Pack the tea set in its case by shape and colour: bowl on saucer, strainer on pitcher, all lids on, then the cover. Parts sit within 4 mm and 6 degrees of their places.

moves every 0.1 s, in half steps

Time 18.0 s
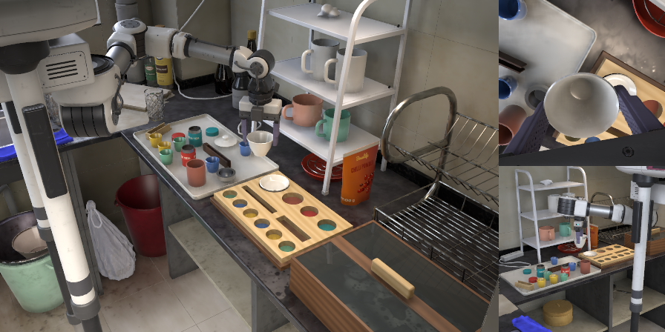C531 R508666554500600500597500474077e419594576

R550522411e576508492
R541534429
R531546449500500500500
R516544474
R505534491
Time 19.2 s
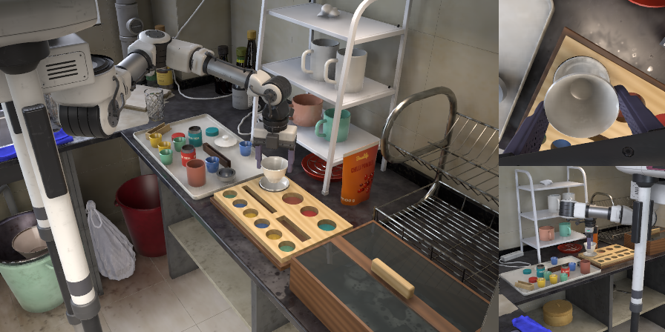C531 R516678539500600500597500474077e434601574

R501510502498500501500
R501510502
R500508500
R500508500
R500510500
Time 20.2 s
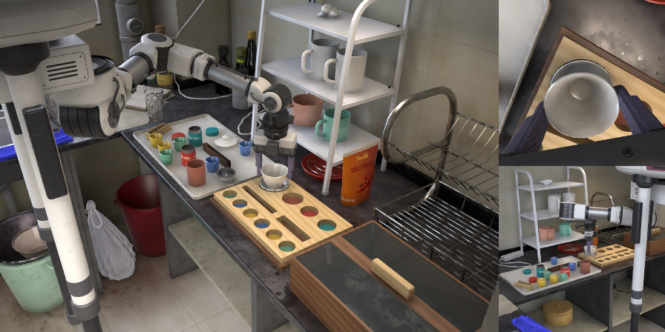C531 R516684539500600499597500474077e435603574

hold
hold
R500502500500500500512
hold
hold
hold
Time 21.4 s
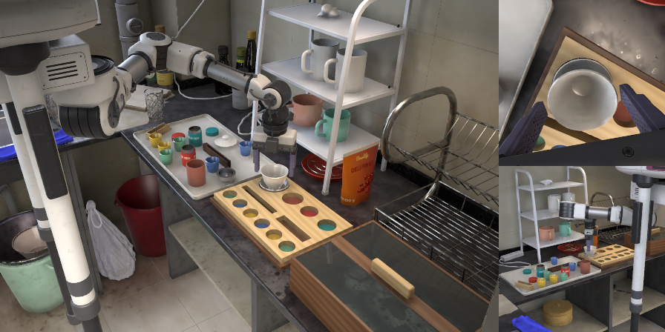C531 R516680540500600499597500474089e434601574

R452432510500498500500
R426440516e421458507
R409458519500496500500e404464504
R400476522e395478499
R395490522501494502500e388486494
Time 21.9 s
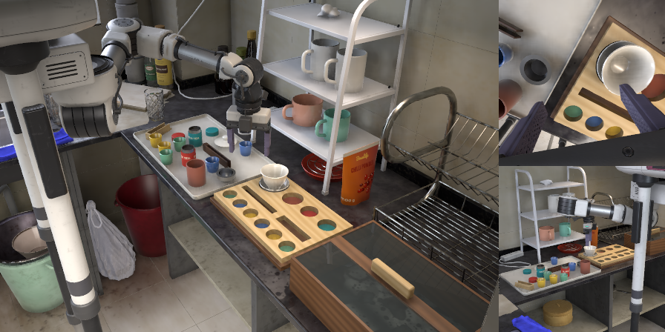C531 R496666544500600500597499476089e411593576

R395498522501494502500e389490487
R395504522498496501500e383494479
R396510524498496501500
R400516522
R419528517501496502500
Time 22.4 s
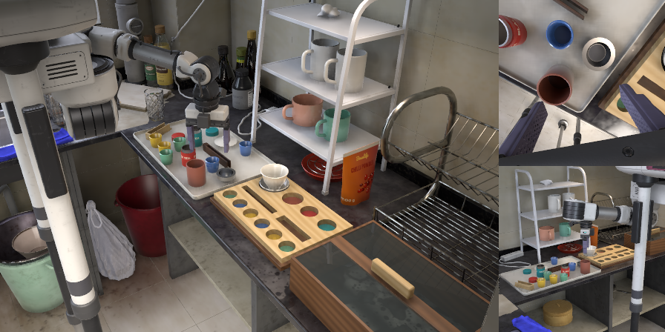C531 R468667550501600499598499480089e380592569

R442538513
R468540507
R488532503
R498518501
hold
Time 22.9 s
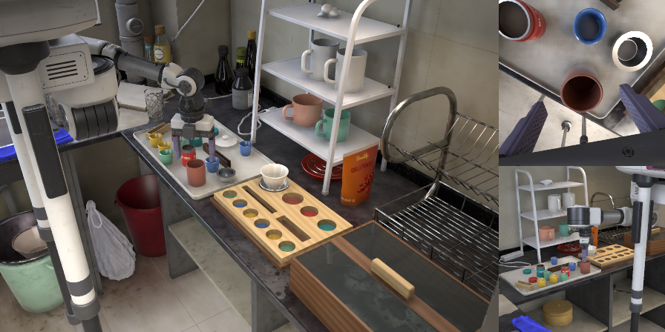C531 R460676552500600500598500482089e372596566

hold
hold
R501516502499500498481e504504500
R501532502
R500538500
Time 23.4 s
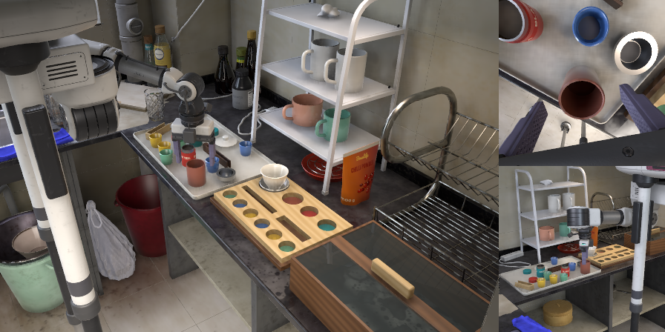C531 R460680552501600499598499482082e373597567

R500536500
R500530500
R500520500
R500510500
hold
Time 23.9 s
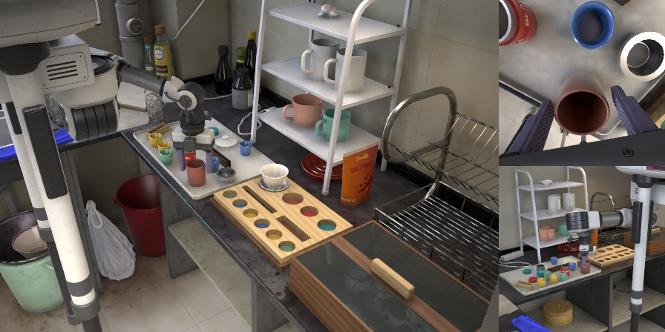C531 R460686552501600499598499482070e373601567

hold
hold
R500500500500500500460
R500500500500500500460
R500500500500500500460
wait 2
R500500500500500500460
R500500500500500500490
R500500500500500500490
R500500500500500500490
hold
R500498500
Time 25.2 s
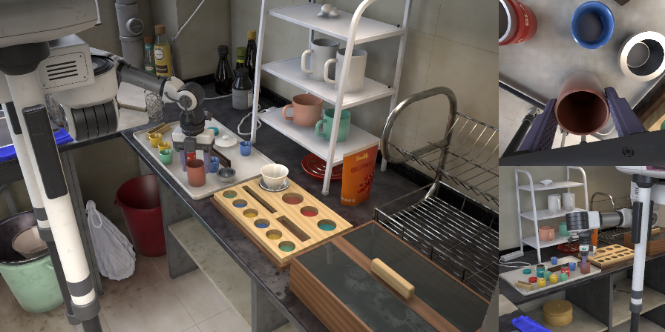C531 R460686552501600499598499482055e373602567

R500496500
R500486500
R502470499
R509446496e504468498
R522422490e519452502
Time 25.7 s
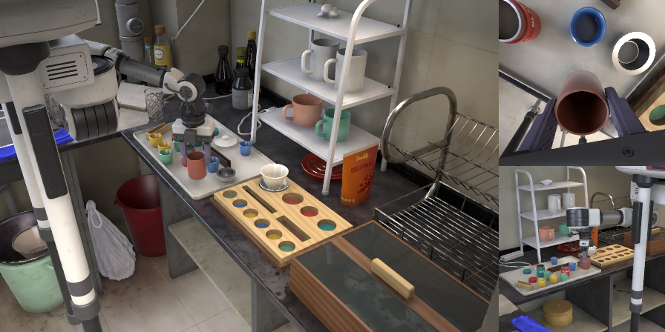C531 R461677551501600499598499482055e373598567

R541414480
R566424470
R585444464
R595464458
R599480457e622490523
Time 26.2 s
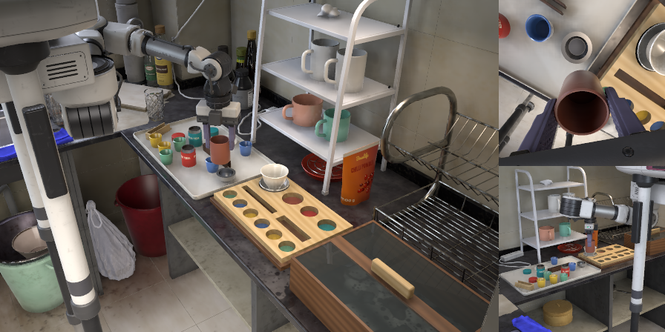C531 R481662542500600499598500482055e393590573

R601490456e625494515
R603498455e622498508
R603500455e622504499
R603502455e616504491
R601506456e612508484
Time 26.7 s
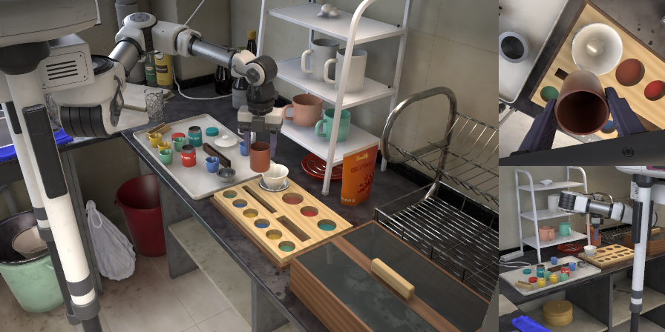C531 R508662530500600499598500482055e427589574

R599516457e608518479
R595528458e601520474
R576542468
R546556480
R521558492
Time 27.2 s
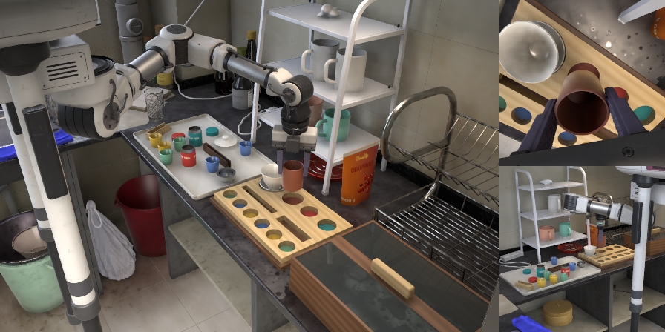C531 R527672521500600500598500482055e450596568

R506548499
R501528502
R498512501
hold
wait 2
R500500500
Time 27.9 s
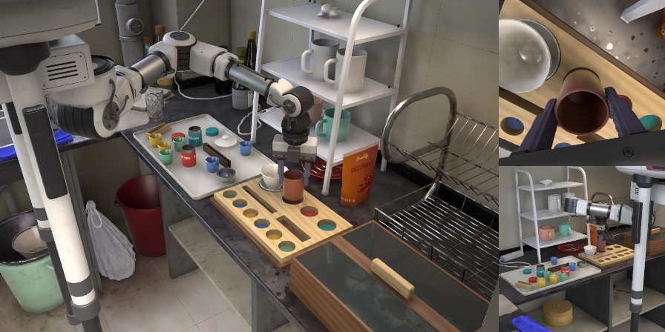C531 R528678521500600500598500482055e452600568

R500504500
R500508500500498500500
R500510500
R500510500
R500510500
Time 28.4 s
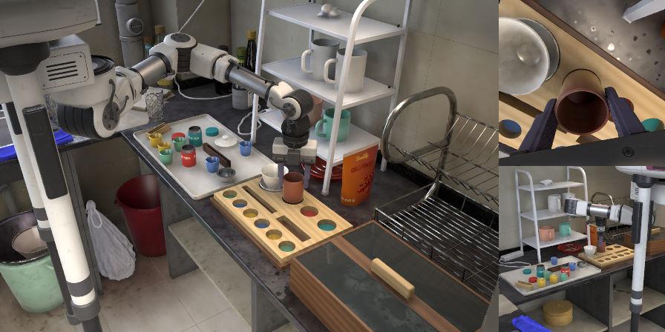C531 R528680521500600500598500482055e452601568

R498510501e502498499
R498510501
R500508500
R501508497
R500508500
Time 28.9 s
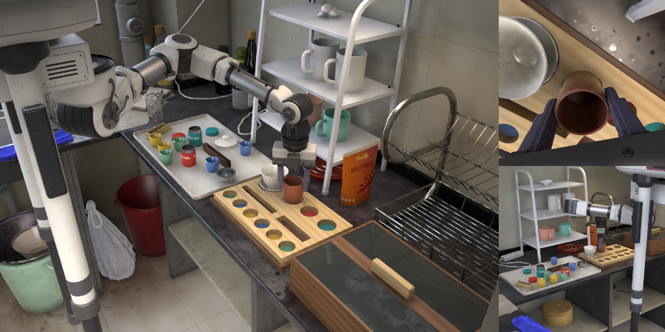C531 R528683521500600500598500482055e452602568

R500510500
R500508500
hold
hold
R500500500500500500516
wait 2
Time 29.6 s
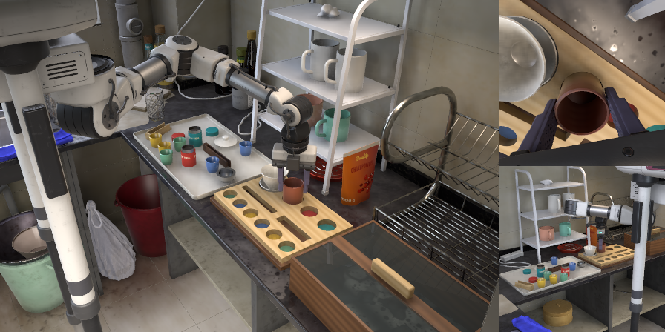C531 R528684521500600499598500482056e452603568

hold
hold
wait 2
R500498500
R500488500
R500470500
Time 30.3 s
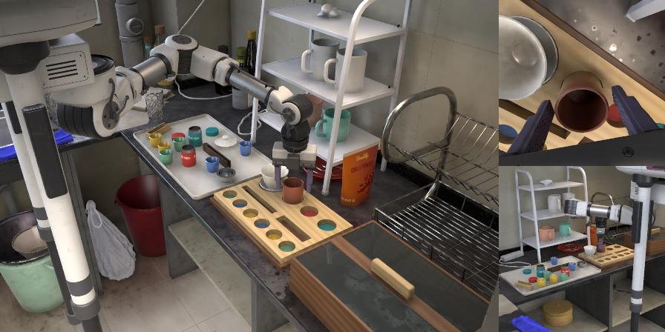C531 R528682521500600500598500482071e452602568

R488456508
R470448521500498500500e460468515
R447454537500494500500e437466522
R426468554498492501500e413474527
R414484561498490501500e397478525
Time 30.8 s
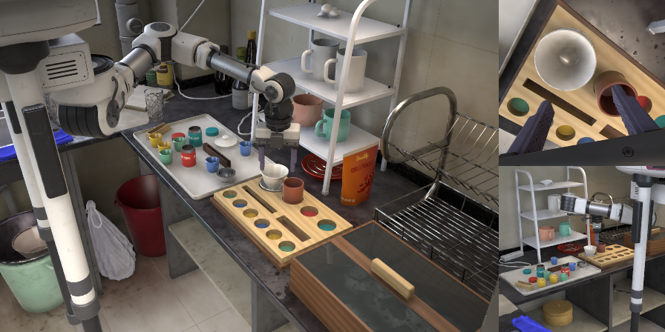C531 R515671531500600499599499487071e439595572

R409492564501488502500
R409498564501488502500
R410504566500488500500
R411514565500488500500e392498501
R412526562499488503500e398500496
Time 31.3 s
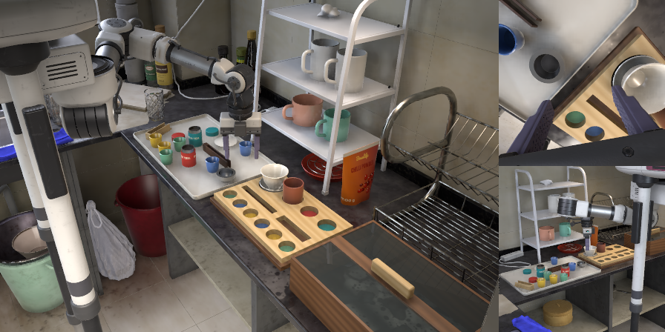C531 R491672548501600499600499498071e409593576

R426540554499490503500e421512494
R447556537500494500500e446524495
R470556521
R489546510
R497528504
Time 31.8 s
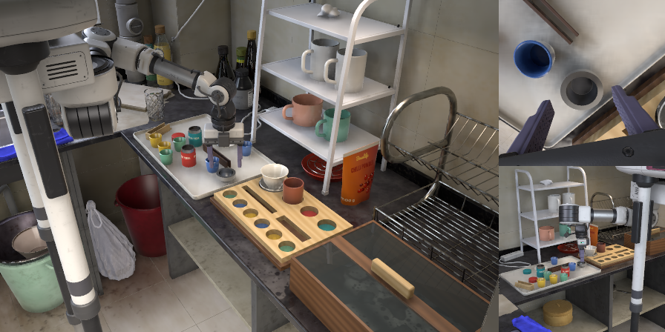C531 R481685555501600499600500502071e396599575

R500514500
hold
hold
hold
R500514500501498502500
R503530501
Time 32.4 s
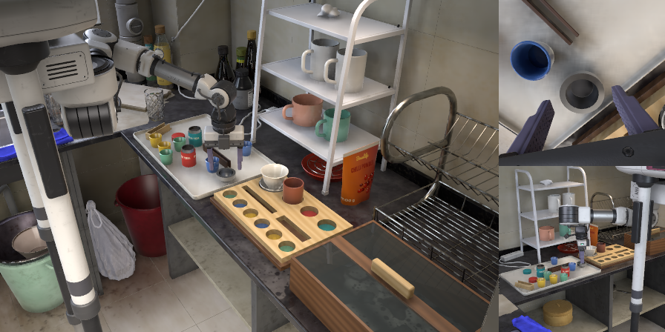C531 R481687555500600499600500502071e397600575

R502532499501500502500
R500524500
R500512500
R500504500
hold
hold
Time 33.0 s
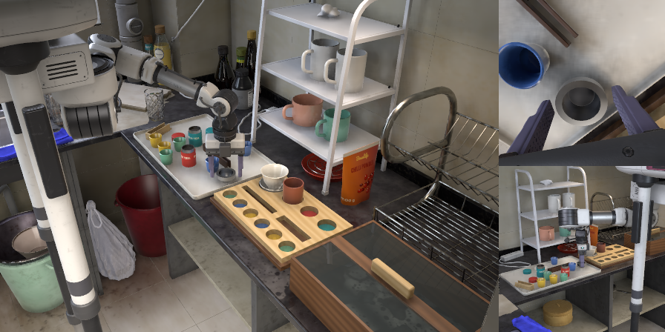C531 R481693555499600500600501502071e398604576

R500500500500500500460
R500500500500500500460
R500500500500500500460
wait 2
R500500500500500500460
R500500500500500500490
R500500500500500500490
R500500500500500500490
hold
R501498502
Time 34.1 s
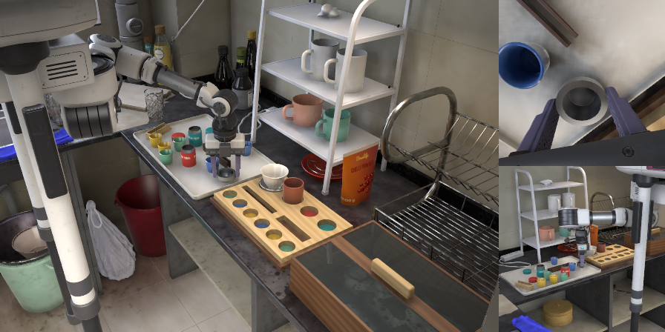C531 R481693555499600500600501502057e398604576

R501496502
R500486500e502486499
R499472498e499476498
R503450496e498468496
R508426494e496460495
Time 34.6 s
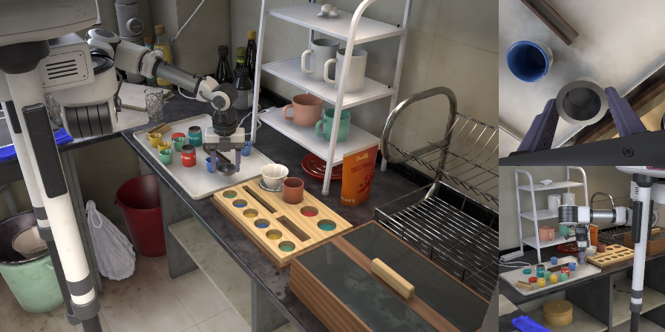C531 R481686555499600500600501503057e398599575

R519410484e509454496
R534408475e528454498
R551420462e551462500
R566436453e572472501
R576456446e585480501
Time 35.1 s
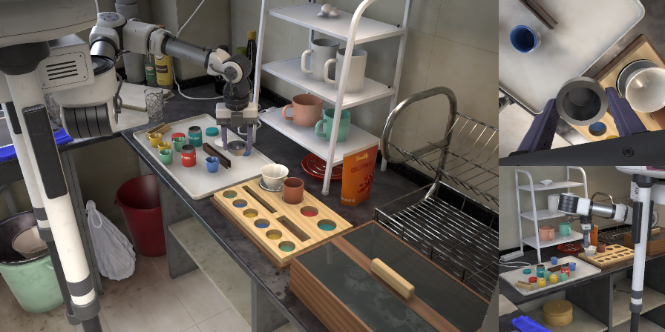C531 R492664547499600500600501503057e408588575

R583474442e599494499
R587490440e601496493
R586500439
R586506439
R586512439
